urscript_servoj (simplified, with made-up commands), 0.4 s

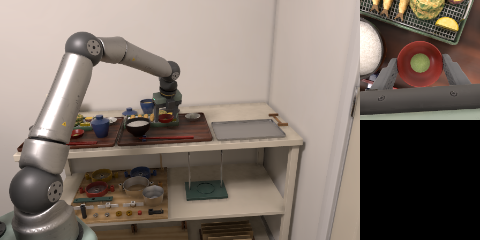R joints -26 35 -22 83 36 59 -79, 636 182 892, 12 32 -94, 94 -35 0, 70. Torso joints 383. Base. Camera -138 -672 1333, 66 65 -37, 69 -72 -4
servoj([-0.4511, 0.6128, -0.3898, 1.4538, 0.6276, 1.0216, -1.3753])
rq_move(92)
set_torso([0.383])
set_base([0.000, 0.000, 0.0000])

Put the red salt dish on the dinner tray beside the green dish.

servoj([-0.4184, 0.6576, -0.3565, 1.4982, 0.6569, 0.9420, -1.4343])
rq_move(99)
set_base([0.000, 0.000, 0.0003])
